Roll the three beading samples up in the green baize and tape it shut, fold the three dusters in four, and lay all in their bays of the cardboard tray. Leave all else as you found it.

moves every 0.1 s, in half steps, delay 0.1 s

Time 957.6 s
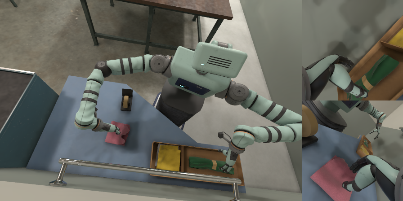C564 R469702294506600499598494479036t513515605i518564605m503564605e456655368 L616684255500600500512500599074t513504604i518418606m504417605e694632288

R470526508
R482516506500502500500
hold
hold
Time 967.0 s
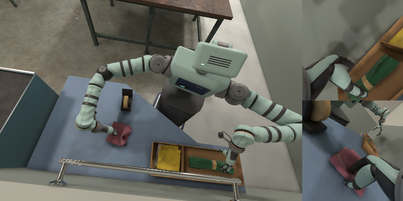C564 R466716295507600498597493478021t513523604i518556605m504558605e457662367 L616683255500600500512500599074t513504604i518418606m504417605e694632288

Rt500497501i500504501
Ri500503500
R502500502
R502502502t500499500m499501501
hold
Rt500498500
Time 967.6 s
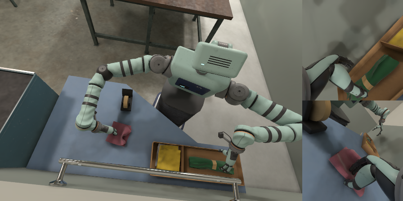C564 R466716295507600498597493478024t512522604i518558605m503558605e457662367 L616683255500600500512500599074t513504604i518418606m504417605e694632288

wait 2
Rt501500500m500499500
R502502500500500498500t501504499i500498499m500498499
R504502501499500496500t501509498i500495499m501497499
R506502501499500496500t501510498i500495499m501497499
R506502499t500506499i500497500
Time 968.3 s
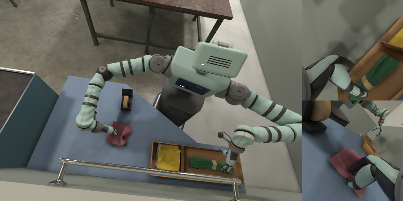C564 R467716295509600498597491478017t513526603i518555604m504555604e457662367 L616684255500600500512500599074t513504604i518418606m504417605e694632288

R506500501498500498500t500505499i500497500m500498500
Rt500505499i500497500m500498500
R503502503500500498500t501505499m500497500
Rt501505499i500497499
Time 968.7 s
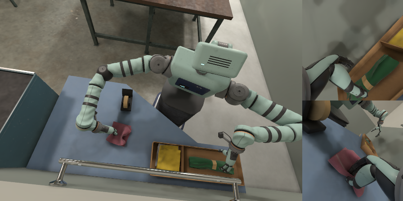C564 R468716294510599497597489478010t513530603i518553604m504553604e457662367 L616683255500600500512500599074t513504604i518418606m504417605e694632288

Ri500497499m500497500
Rt501504499
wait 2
Rt501507498i500496499m500496499
R502500500t501509497i500494499
R504500501500500498500t501509497m500496499
Rt501509497i499494498m500496499
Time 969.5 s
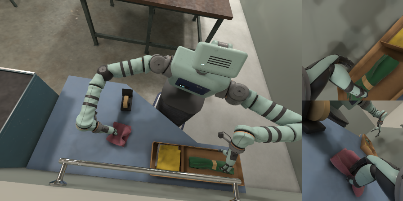C564 R468716294511599497597489478004t513533602i518550604m504551604e457663367 L616684255500600500512500599074t513504604i518418606m504417605e694632288

R503502503m500496499
R504500501m500496499
Rt502509497i500494498
Rm500496499
